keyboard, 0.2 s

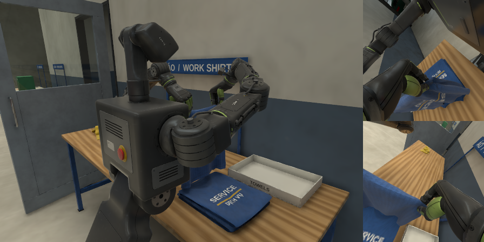R 160 226 1060, -10 99 -8, -64 0 77, 3, tips 15 29 124, 21 48 125, 4 47 125, -12 47 122, -28 49 109. L -4 225 896, 15 98 12, -67 2 74, 2, tips 14 -33 125, 22 -51 126, 2 -51 125, -13 -48 122, -27 -49 109. Base. Camera 619, -1 26 96, 100 3 0

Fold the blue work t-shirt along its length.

R> i2 e1 l2 x3 L> k2 e1 j2 x2
